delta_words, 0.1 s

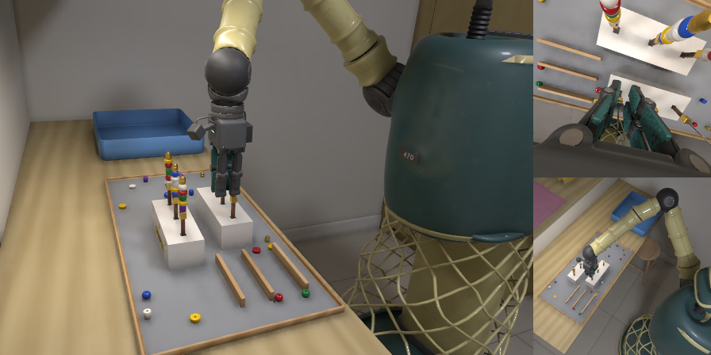R -63 354 812, 0 100 0, -40 0 92, 16. Camera 499, 2 38 93, 100 -6 0

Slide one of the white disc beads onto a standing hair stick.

R down 7 near 1 tipaway 0 close 16
